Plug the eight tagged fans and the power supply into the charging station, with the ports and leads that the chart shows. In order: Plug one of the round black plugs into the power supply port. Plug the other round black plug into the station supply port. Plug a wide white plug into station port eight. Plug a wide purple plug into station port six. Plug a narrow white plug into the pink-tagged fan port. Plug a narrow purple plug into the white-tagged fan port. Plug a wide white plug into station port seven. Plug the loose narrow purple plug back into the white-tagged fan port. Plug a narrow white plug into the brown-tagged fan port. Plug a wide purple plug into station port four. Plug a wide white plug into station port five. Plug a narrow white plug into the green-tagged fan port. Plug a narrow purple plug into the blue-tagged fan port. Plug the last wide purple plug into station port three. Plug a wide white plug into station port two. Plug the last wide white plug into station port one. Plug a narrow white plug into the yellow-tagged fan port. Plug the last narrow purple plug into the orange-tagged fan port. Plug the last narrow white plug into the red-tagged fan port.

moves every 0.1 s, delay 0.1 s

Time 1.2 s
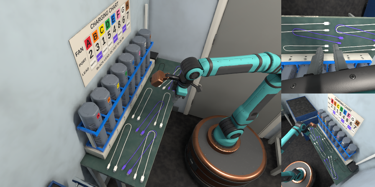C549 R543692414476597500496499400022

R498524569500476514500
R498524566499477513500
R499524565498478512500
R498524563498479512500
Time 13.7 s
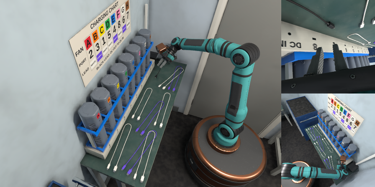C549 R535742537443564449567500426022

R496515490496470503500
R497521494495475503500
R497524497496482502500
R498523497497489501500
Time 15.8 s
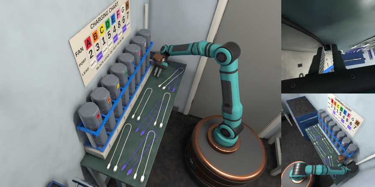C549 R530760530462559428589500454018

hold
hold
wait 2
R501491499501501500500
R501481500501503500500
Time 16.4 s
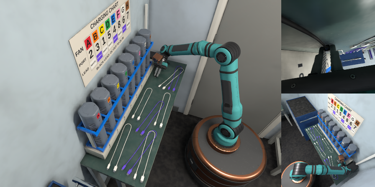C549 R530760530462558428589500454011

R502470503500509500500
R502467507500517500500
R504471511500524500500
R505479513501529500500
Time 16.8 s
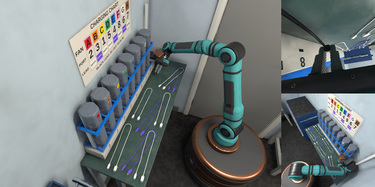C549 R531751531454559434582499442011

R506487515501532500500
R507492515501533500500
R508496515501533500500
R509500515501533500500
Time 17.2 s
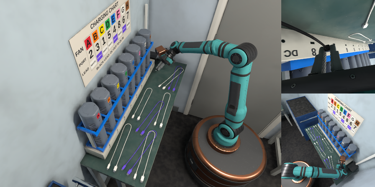C549 R533746537430559459550499414011

R510503515501533500500
R510505515501533500500
R511507515501533500500
R511509515501532500500
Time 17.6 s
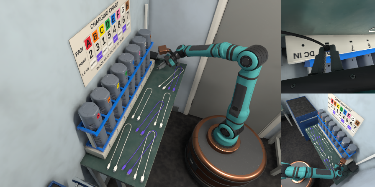C549 R536748543420559489513499401011

R510511515501532500500
R507512515501531499500
R500512515501527499500
R492511514501522499500
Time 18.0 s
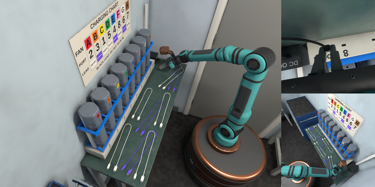C549 R539752548421559516480499402011

R487508512501515500500
R485505509501508500500
R490501505
hold
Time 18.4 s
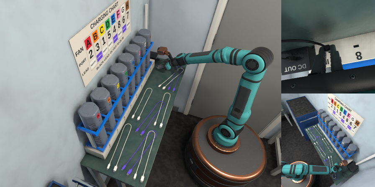C549 R534755553425559529463500407011

hold
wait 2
R499498500
R497497501500500499500
R496497502
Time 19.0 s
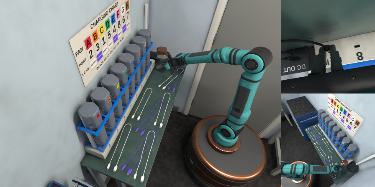C549 R534755553425559529463500407011

R495497502
R495497502
R494497502
R494498502500500499500
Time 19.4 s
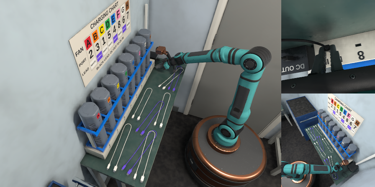C549 R532754554426560529463500407011

R494498502
R494499502
R494498502
R494499502
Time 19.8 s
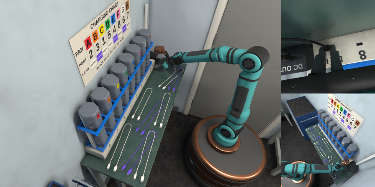C549 R530754555426561529463500407011

R493499502
R493499502
R492499502
R491499502
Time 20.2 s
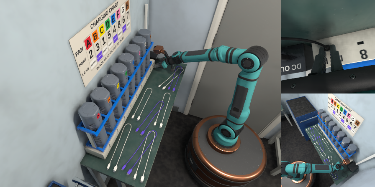C549 R528754556426561529463500407011

R491499502
R500499499
hold
hold
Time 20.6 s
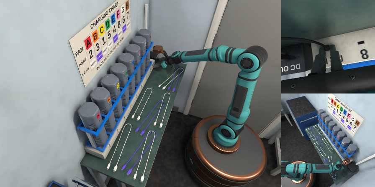C549 R528754556426561529463500407011

hold
hold
hold
R501499499
R501499498
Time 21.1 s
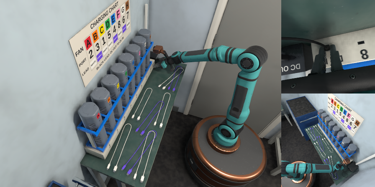C549 R528754556426561529463500407011

hold
hold
R502499498500500500500
hold
hold
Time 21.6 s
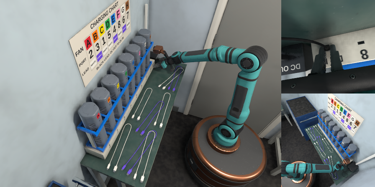C549 R528754556426560530463500407011

hold
R501498499500500500500
hold
hold
hold
R500499499
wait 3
R501499499500500500515
hold
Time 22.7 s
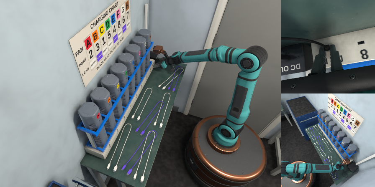C549 R528754556426560530463500407011

hold
R500498499
R502497498
R508493495500499500500
R514487490500497500500
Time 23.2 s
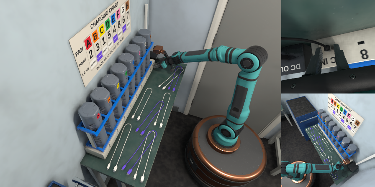C549 R528754556426560529463500407026

R519479480500490500500
R519474470500482500500
R516475461500475500500
R512480455500470500500
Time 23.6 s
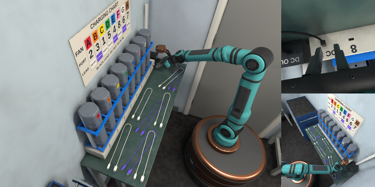C549 R533748550423560522473500404026

R510486452500468500500
R510489450499467500500
R512492450499467500500
R514495449499466500500
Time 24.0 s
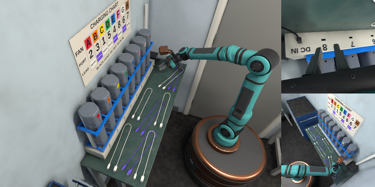C549 R538742532421560489514501401026

R516498450499466500500
R518501450499466501500
R519505452498467501500
R518511455498469500500
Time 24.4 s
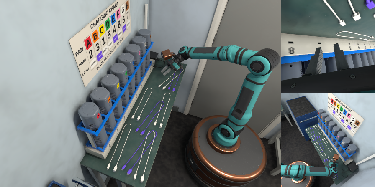C549 R543742514431560459552501415026

R514518461499474500500
R509524468499479500500
R504524478499486500500
R501520487
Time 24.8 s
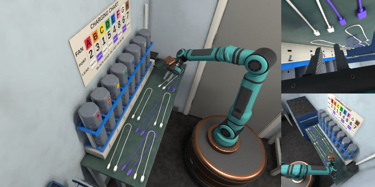C549 R548747502445560441573501432026

R499511494
R500504497
hold
hold
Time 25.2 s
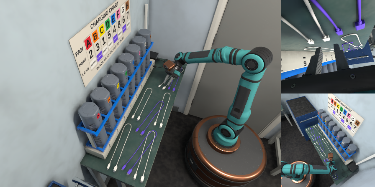C549 R548753499449559438577500437026

hold
R496505496500499500500
R493511493500498500500
R491515491
R493514492
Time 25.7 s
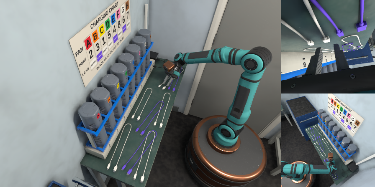C549 R546755498450559437578500438026

R495510493
R497507494
hold
R500501498
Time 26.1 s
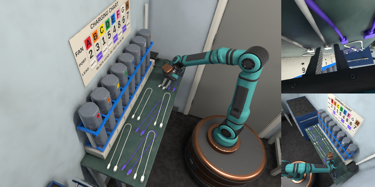C549 R544760496450559437579500438026

hold
R501499499500500500496
hold
R501499499500500500478
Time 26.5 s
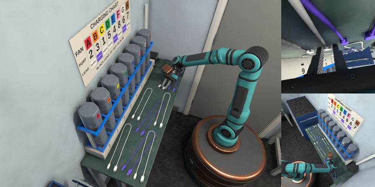C549 R544760496450559437579500438022

hold
hold
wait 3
R500491500
R499481502500503500500
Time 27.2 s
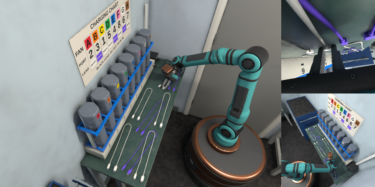C549 R544760496450559436579500438015

R496470508500509500500
R493466516500517500500
R489470524500525501500
R487478530501530501500
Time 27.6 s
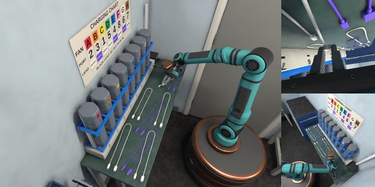C549 R542750500443559443570499429015

R487487534501532501500
R488493536501533500500
R490498536501534500500
R492502536501534500500
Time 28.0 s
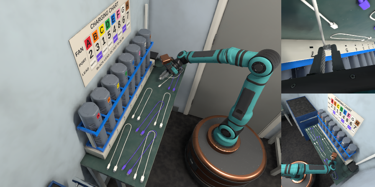C549 R538746512426559468538499408015

R494505535501534500500
R495508535501533500500
R495511533501533500500
R494513531501531501500
